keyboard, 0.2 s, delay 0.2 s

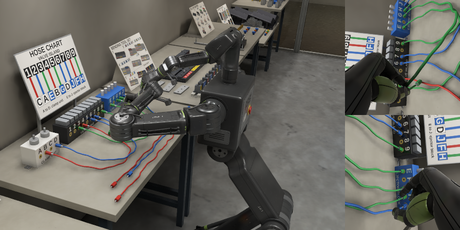R -100 822 2019, -20 86 46, -92 0 -40, 14, tips 15 27 124, 15 67 125, 7 43 74, -10 40 66, -22 39 59. L -164 801 1667, -50 86 -7, 28 8 -96, 0, tips 13 -39 125, 17 -52 126, 6 -45 63, -10 -43 56, -22 -42 51. Base. Camera 1804, 2 43 90, 100 -5 0

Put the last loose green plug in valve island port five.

R> x1 L> a10 r2 s7
